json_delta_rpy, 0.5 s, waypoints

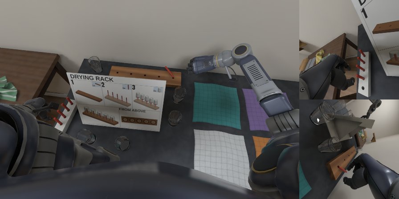R 565 -173 141, 46 23 -86, -35 93 6, 12, tips 15 27 125, 15 65 125, 6 44 74, -10 40 66, -22 39 59. L 251 477 151, -11 11 -99, -86 -51 4, 14, tips 15 -27 124, 15 -68 126, 6 -44 74, -10 -40 66, -21 -39 60. Base. Head 6 64. Camera 94 6 726, 43 4 -90, 10 -99 0

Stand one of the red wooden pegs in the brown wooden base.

{"right": {"position": {"x": 33.5, "y": 81.4, "z": -64.9}, "rotation": {"roll": -1.3, "pitch": -8.1, "yaw": 14.5}, "thumb": {"thumb_x": 0.0, "thumb_y": -0.4, "thumb_z": 0.1}, "index": {"index_x": -0.3, "index_y": 0.4, "index_z": 0.1}, "middle": {"middle_x": -0.1, "middle_y": -0.1, "middle_z": 0.0}, "ring": {"ring_x": 0.0, "ring_y": 0.0, "ring_z": 0.1}, "little": {"little_x": 0.1, "little_y": 0.0, "little_z": 0.1}}, "left": {"position": {"x": 0.1, "y": 0.3, "z": -0.2}, "thumb": {"thumb_x": -0.1, "thumb_y": 0.7, "thumb_z": 0.0}, "index": {"index_x": 0.3, "index_y": -0.5, "index_z": 0.1}, "middle": {"middle_x": 0.0, "middle_y": -0.1, "middle_z": -0.6}, "ring": {"ring_x": 0.0, "ring_y": 0.0, "ring_z": 0.1}, "little": {"little_x": 0.3, "little_y": 0.0, "little_z": 0.1}}, "base": {"forward": -0.2, "left": 0.2, "turn_left": 0.0}, "head": {"pan": 0.0, "tilt": -0.1}}
